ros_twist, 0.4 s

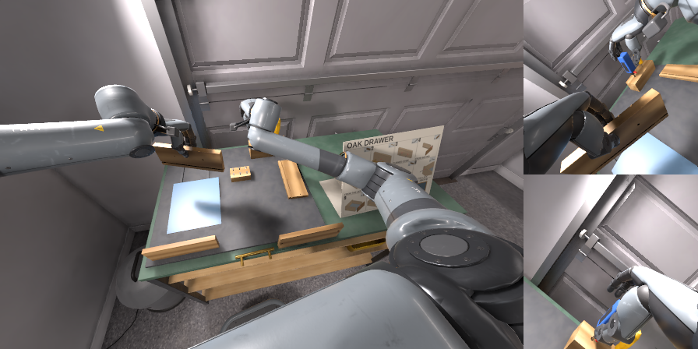R 701 -172 265, 44 -3 -90, 90 -5 44, 63, tips 17 8 124, 27 86 125, 6 87 125, -16 88 121. L 601 56 269, 1 0 -100, -86 51 -1, 11, tips 17 -35 123, 25 -62 124, 6 -62 124, -14 -61 120. Base. Camera 124 -26 636, 62 -22 -75, -33 -94 0

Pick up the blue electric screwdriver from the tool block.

right_twist: {linear: {x: 0.128, y: -0.120, z: 0.011}, angular: {x: 0.03, y: 0.72, z: -0.05}}
right_gripper: {position: 0.066}
right_thumb: {thumb_x: 0.000, thumb_y: 0.000, thumb_z: 0.000}
right_index: {index_x: 0.000, index_y: 0.000, index_z: 0.000}
right_middle: {middle_x: 0.000, middle_y: 0.000, middle_z: 0.000}
right_ring: {ring_x: 0.000, ring_y: 0.000, ring_z: 0.000}
left_twist: {linear: {x: 0.000, y: 0.000, z: 0.000}, angular: {x: 0.00, y: 0.00, z: 0.00}}
left_gripper: {position: 0.000}
left_thumb: {thumb_x: 0.000, thumb_y: 0.000, thumb_z: 0.000}
left_index: {index_x: 0.000, index_y: 0.002, index_z: -0.003}
left_middle: {middle_x: 0.000, middle_y: 0.000, middle_z: 0.000}
left_ring: {ring_x: -0.002, ring_y: -0.003, ring_z: 0.001}
cmd_vel: {linear: {x: 0.000, y: 0.000}, angular: {z: 0.000}}
